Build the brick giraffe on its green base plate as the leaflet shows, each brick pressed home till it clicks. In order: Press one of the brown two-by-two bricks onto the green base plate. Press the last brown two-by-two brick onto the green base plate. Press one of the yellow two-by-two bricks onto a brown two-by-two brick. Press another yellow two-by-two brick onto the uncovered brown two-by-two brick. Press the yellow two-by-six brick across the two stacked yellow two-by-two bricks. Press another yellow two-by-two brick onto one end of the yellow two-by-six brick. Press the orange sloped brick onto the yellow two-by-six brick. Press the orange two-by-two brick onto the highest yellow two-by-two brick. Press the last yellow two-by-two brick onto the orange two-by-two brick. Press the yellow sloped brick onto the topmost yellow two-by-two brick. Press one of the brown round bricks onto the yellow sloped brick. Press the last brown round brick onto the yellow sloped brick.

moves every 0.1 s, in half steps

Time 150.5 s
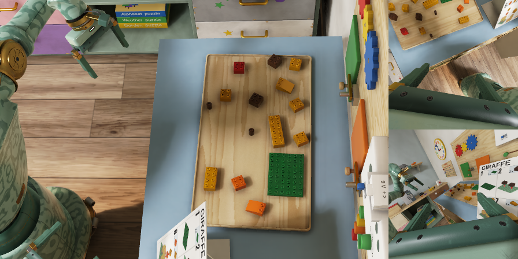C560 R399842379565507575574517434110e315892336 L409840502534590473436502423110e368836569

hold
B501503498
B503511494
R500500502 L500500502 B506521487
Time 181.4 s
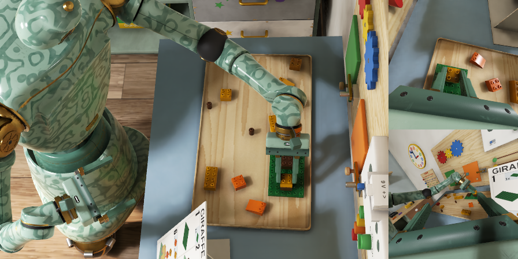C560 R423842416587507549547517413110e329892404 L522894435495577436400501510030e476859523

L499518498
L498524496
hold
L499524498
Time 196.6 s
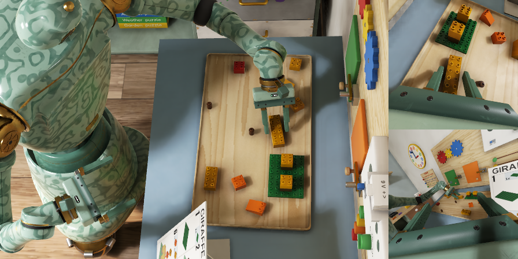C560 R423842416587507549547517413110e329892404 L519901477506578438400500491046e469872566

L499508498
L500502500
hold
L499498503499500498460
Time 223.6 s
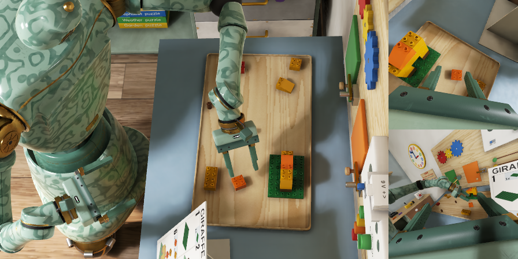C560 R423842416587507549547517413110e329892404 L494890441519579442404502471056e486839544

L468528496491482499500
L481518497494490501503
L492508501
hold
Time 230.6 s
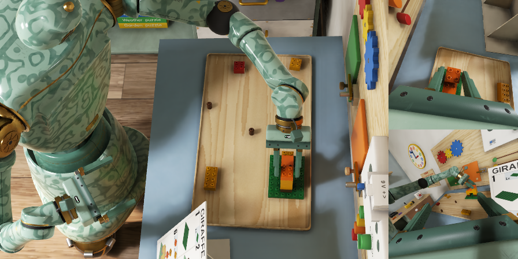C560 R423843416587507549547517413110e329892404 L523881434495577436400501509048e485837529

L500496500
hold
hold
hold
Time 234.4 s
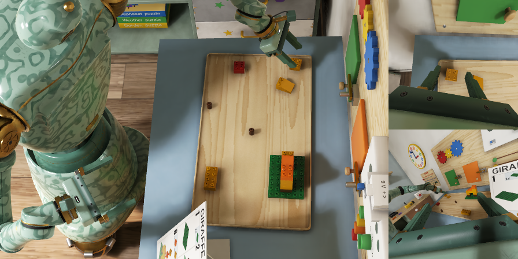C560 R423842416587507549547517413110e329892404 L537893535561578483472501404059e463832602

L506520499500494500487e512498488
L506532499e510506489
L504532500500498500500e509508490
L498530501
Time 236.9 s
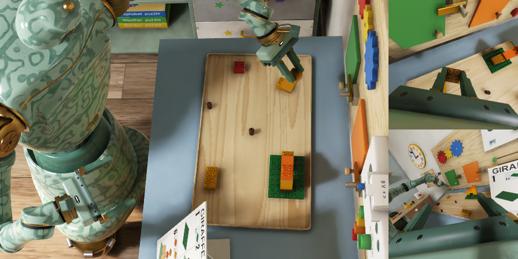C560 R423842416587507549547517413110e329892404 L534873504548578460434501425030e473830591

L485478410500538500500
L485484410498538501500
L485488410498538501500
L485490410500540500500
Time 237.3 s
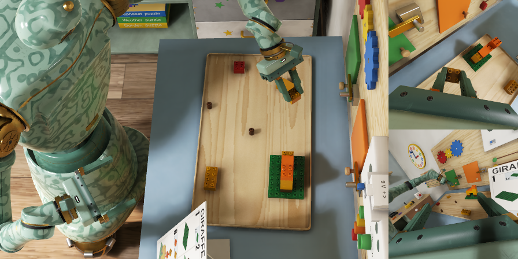C560 R423842416587507549547517413110e329892404 L531870485534578448416501446030e479830580

L485492410499538498500
L484494411499538498500
L484496411500538500500
L485498410498538501500
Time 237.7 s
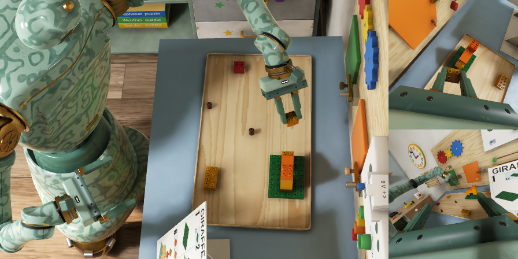C560 R423842416587507548547517413110e329892404 L527869466518579441404501471030e484830565

L485500409497538499500
L485504410499540498500
L485506415500538500500
L487506425500532500500
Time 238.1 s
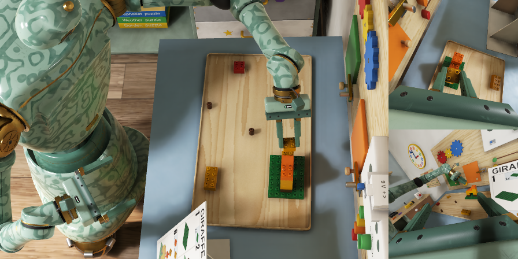C560 R423842416587508548547517413110e329892404 L524870447501578438400500499030e487832546

L489508439499526498500
L492506462499516498500
L496504480499510498500
L499500492
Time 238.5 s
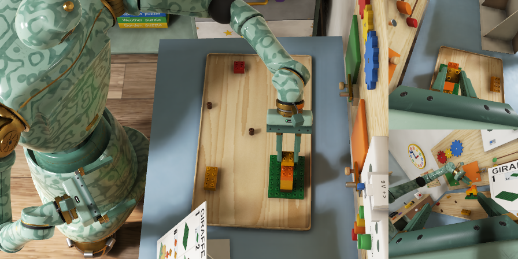C560 R423842416587507549547517413110e329892404 L523872440495578438400501510030e486832535

hold
hold
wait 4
L498500490
L496502480
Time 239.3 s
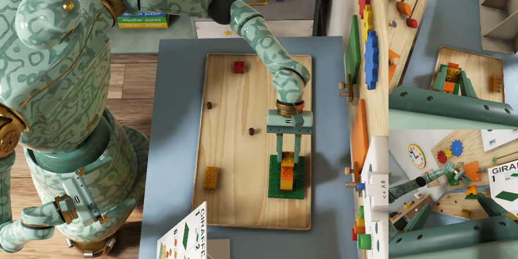C560 R423842416587507549547517413110e329892404 L523872439495578438400501510030e486832534

L495502474
L497504477
L497504484
L498506490
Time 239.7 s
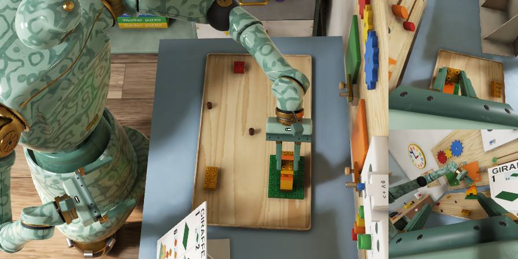C560 R423842416587507549547517413110e329892404 L522873434495578438400501510030e485833529

L500504496
L499504498
L498504501
L498504501
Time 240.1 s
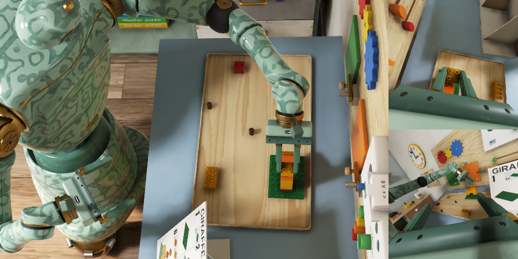C560 R423842416587507549547517413110e329892404 L522874434495578438400501510030e485833528

L501504502
L500504500
L497508499
L499512498
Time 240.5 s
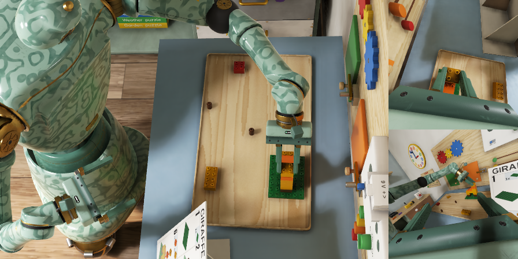C560 R423842416587507549547517413110e329892404 L522875434495578437400501510030e485834528

L498516496
L498520496
L498516496
hold
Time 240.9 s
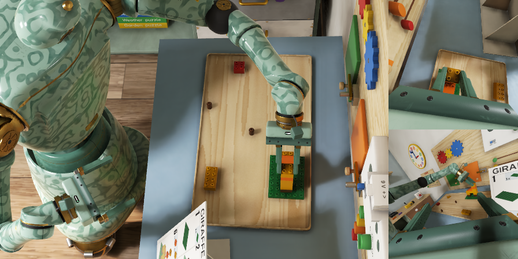C560 R422842416587507549547517413110e329892404 L523875434495578437400501510030e484834527

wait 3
L497508499
L498500501500500500518
L498498501
hold
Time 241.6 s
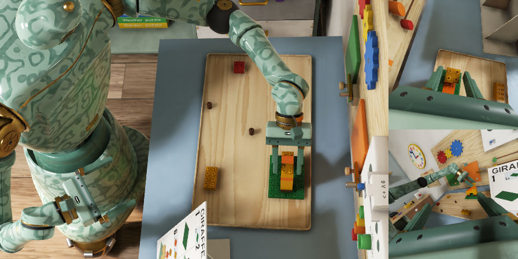C560 R423842416587507549547517413110e329892404 L522876434495578437400501510048e485835528

hold
hold
hold
L499480503
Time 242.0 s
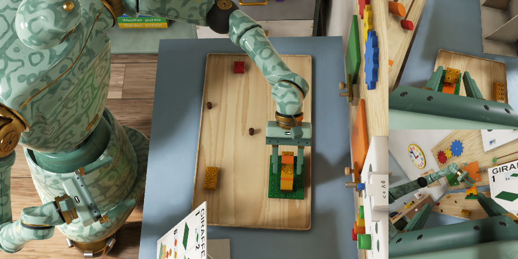C560 R423842416587507549547517413110e329892404 L522875434495578437400501510048e485834528

L499464509
L501466539500498500500
L500484572501492502503
L503500592501482502500
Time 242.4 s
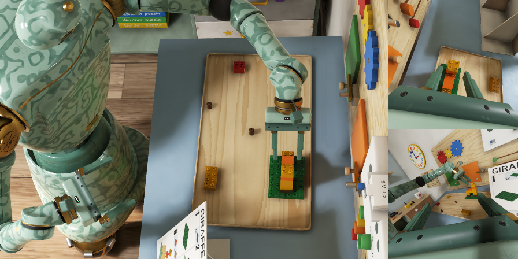C560 R423842416587507549547517413110e329892404 L523870443498578437400501505051e486832537

L501512600500474500500
L500518591500468500500
L500520585500464500500
L500520581501464502500
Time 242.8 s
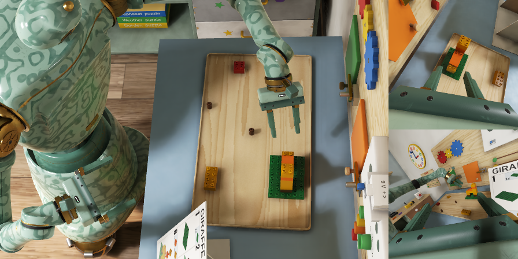C560 R423842416587507549547517413110e329892404 L523874462513578439402502481051e486833559

L503522582501464502503
L503522582501464502500e479496572
L502522580500464500500e475498569
L501524578500464500500e475500563
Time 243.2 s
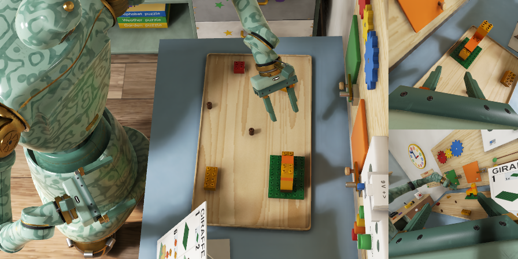C560 R423842416587507549547517413110e329892404 L524879479529578444410502456054e481833574

L502526580501464502503e473502558
L502526580501464502500e473498553
L501526578500464500500e471500549
L501530578500464500500
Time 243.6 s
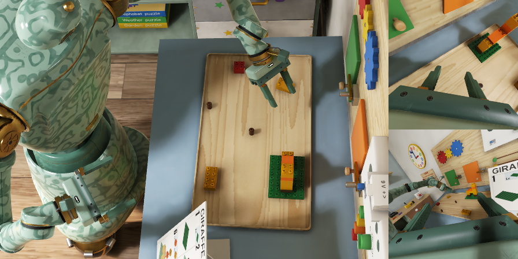C560 R423842416587507549547517413110e329892404 L525885495542578453424501435057e475833586

L504528579501462502500
L502530580501462502500
L502532575500464500500
L502530566500468500500
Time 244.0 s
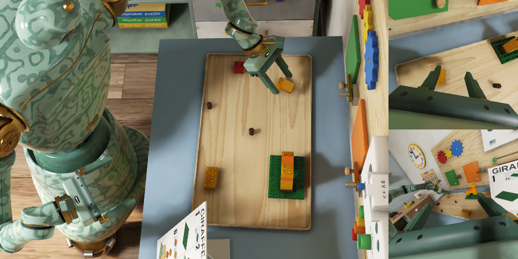C560 R423842416587507549547517413110e329892404 L525891511552578465444501417057e469834595

L501524554500474500500
L501516537503482501500
L499510522502490499500
L498506510500496500500
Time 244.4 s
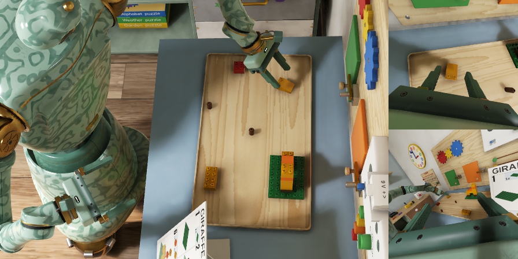C560 R423842416587507549547517413110e329892404 L526894518556578472454501411057e467834598

hold
L500498500
hold
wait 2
L506508498500496500492
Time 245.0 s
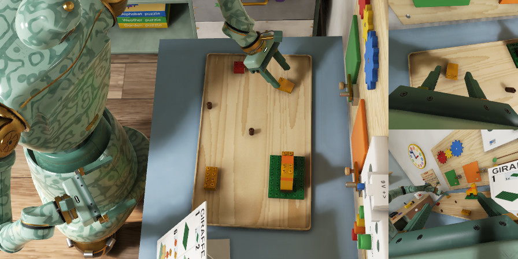C560 R423842416587507549547517413110e329892404 L526895518556578472454501411057e467834598

L511518495500494500488
L509530496
L506534498500498500500
L502528499
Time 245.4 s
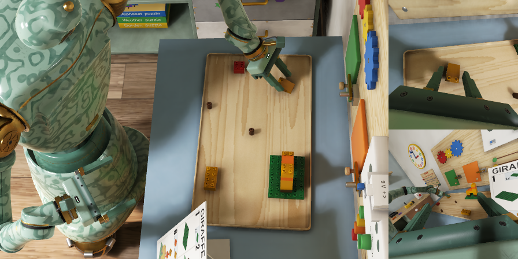C560 R423842416587507549547517413110e329892404 L528901518557578474457501410045e468836595

L500516500
L498508501
hold
hold
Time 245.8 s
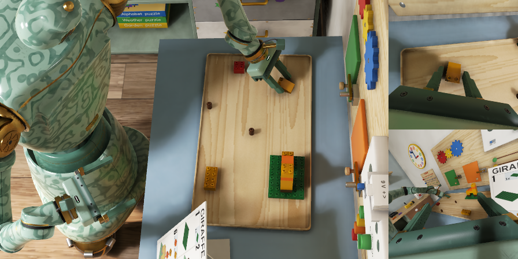C560 R423842416587507549547517413110e329892404 L528902518557578474457501410045e469837595

L500498500500500500460
L500498500500500500460
L500498500500500500462
hold
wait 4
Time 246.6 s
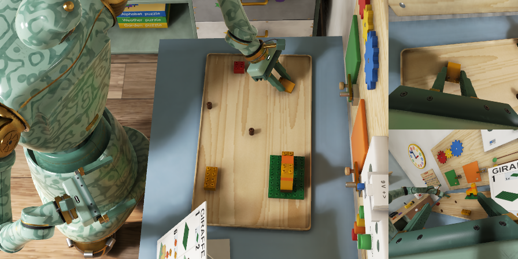C560 R423842416587507549547517413110e329892404 L528902518557578474457501410031e469837595

L498480501
L499456498
L499430487500504500500
L498416475500510500500
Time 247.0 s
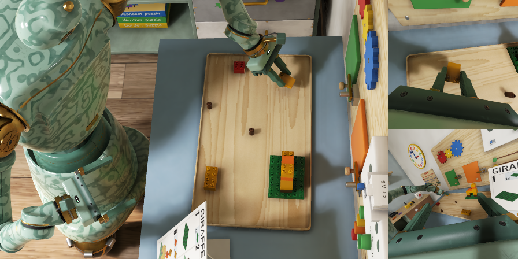C560 R423842416587507549547517413110e329892404 L528892516556578472455501411031e468835596

L496412456500522500500
L495420443500530500500e516480482
L493434433500536500500e523482473
L493446427500536500500e527484467
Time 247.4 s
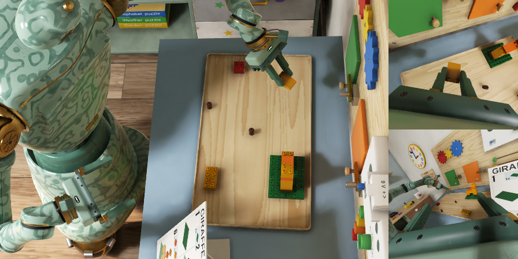C560 R423842416587507549547517413110e329892404 L526877504549578461437501423031e471831592

L492456421500538500500e530490459
L491462419499538498500e529498455
L490468417499538498500e531498450
L490474415500536500500
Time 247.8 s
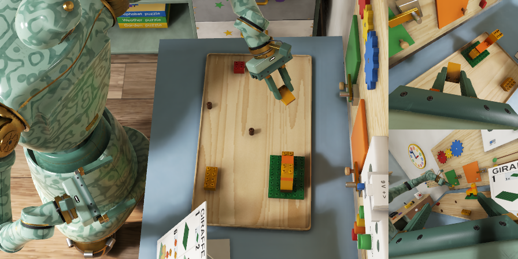C560 R423842416587507549547517413110e329892404 L524870487537578450418501442031e478830583

L491480414498536501500
L489482413497536499500
L489486413499538498500
L489490413500538500500
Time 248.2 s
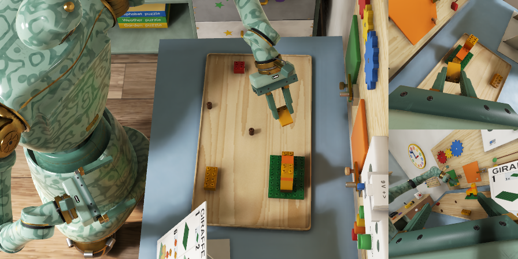C560 R423842416587507548547517413110e329892404 L522866468522578442406501467031e484830569

L491494413500536500500
L489498413497536499500
L489502413497536499500
L490506417500536500500
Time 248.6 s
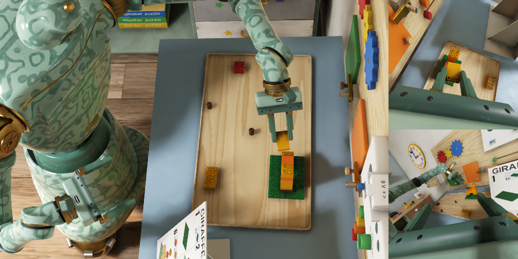C560 R423842416587508548547517413110e329892404 L520866450505578438400500493031e487831552

L491508428500532500500
L493506442499526498500
L495506463499516498500
L498504479499508498500
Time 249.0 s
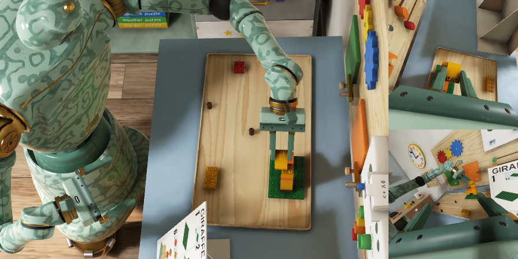C560 R423842416587507549547517413110e329892404 L519868439495578438400501509031e487831537

L499502492
hold
L500498500500500500500
hold
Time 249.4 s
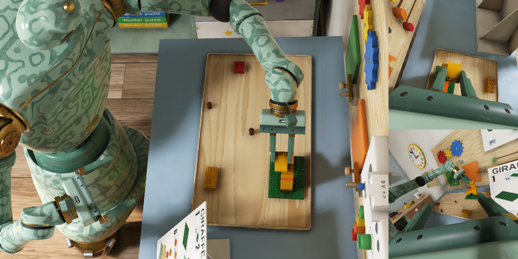C560 R423842416587507549547517413110e329892404 L519868438494578438400501510031e486831535

hold
L499498503
hold
hold
hold
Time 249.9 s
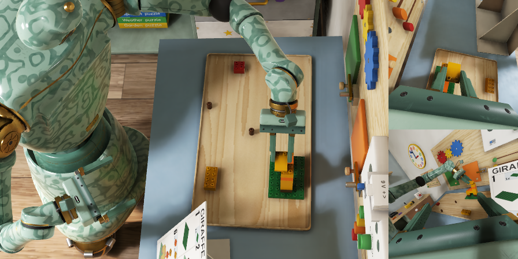C560 R423842416587507549547517413110e329892404 L519868438495578438400501510031e486831535

L506500493
L513500484
L514502481
L513504484
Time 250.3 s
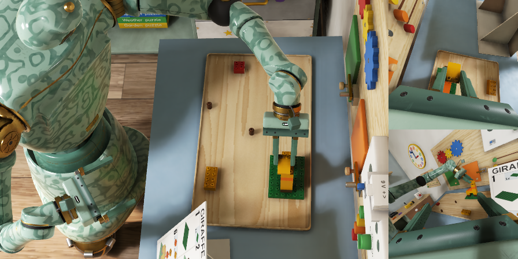C560 R423842416587507549547517413110e329892404 L521868436494578438401501510031e486831531

L510506489500498500500
L508506492
L503504497
L499504498
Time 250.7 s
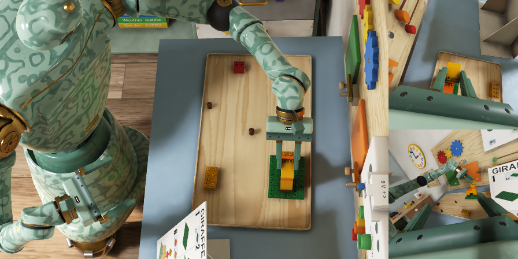C560 R423842416587507549547517413110e329892404 L523870434495578438400501509031e485832528

L498504501
L498504501
L501504502
L500506500
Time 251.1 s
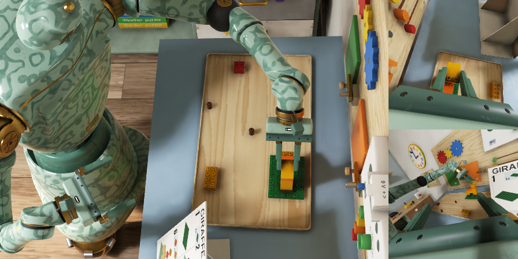C560 R423842416587507549547517413110e329892404 L522871434495578438400501509031e485832528

L500510500
L499516498
L499522498
L498524496
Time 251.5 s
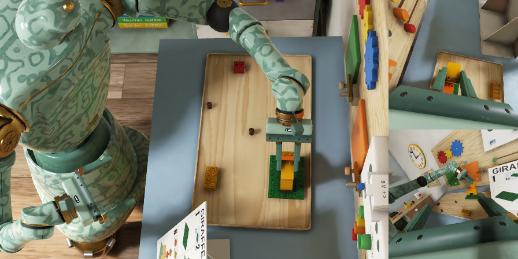C560 R422842416587507549547517413110e329892404 L522871434495578437400501509031e485833528

hold
hold
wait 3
L499512498
L500504500
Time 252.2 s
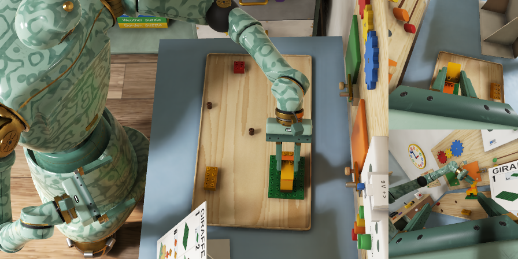C560 R422842416587507549547517413110e329892404 L522871434495578437400501509031e485833528

L500502500
L499502498
L500502500
L503502501
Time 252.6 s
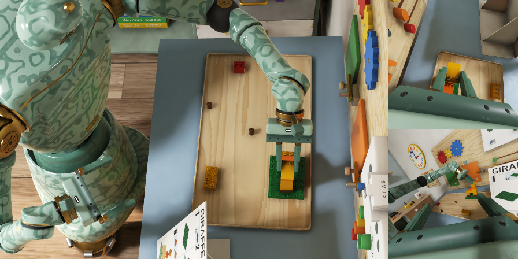C560 R423842416587507549547517413110e329892404 L522871434495578438400501509031e485833528

L502502504
L498502505
L494502502
hold
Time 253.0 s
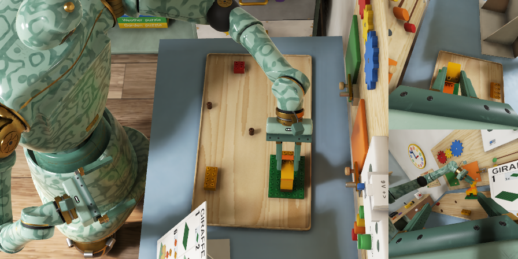C560 R423842416587507549547517413110e329892404 L522871434495578437400501509031e485833528

L497502497
L500502496
L500506496
L499512498
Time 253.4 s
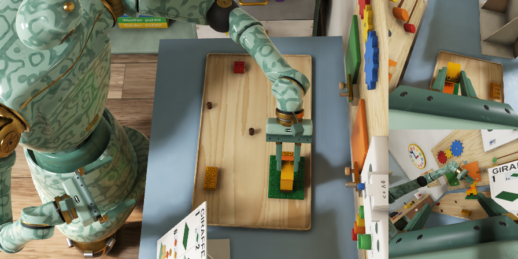C560 R423842416587507549547517413110e329892404 L522871434495578438400501509031e485833528

L499518498
L498526496
hold
L498528496
